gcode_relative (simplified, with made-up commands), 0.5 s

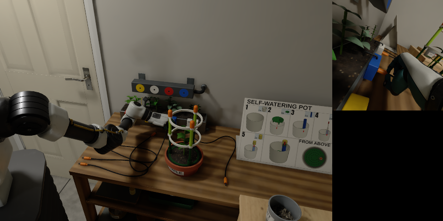R 338 -713 51, -5 -46 -89, -56 -72 41, 0, tips 16 37 106, 19 52 108, 7 45 63, -10 43 56, -22 42 51. Base. Camera -618 -363 823, 80 -27 -54, -33 -95 0

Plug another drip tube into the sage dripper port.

G91 G1 X5.9 Y-2.7 Z0.7 A0.0 B0.0 C0.0 S0.1
